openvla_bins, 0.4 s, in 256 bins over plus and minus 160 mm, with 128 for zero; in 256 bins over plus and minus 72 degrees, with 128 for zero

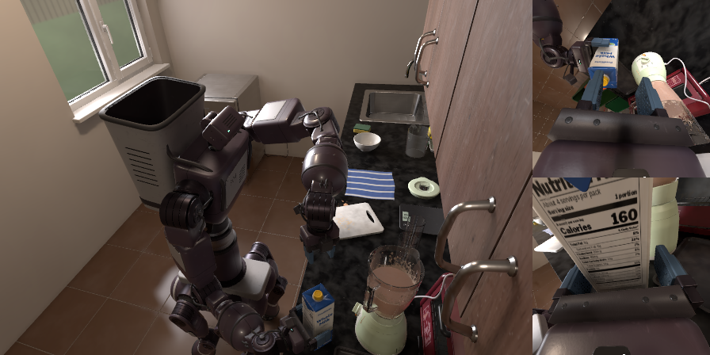R 153 434 992, 89 -33 31, 44 50 -74, 94. L 151 215 930, 8 81 58, 95 -25 20, 52. Camera 1054, -8 -80 -59

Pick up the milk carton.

128 128 128 128 128 128 128 128 128 128 128 128 128 140
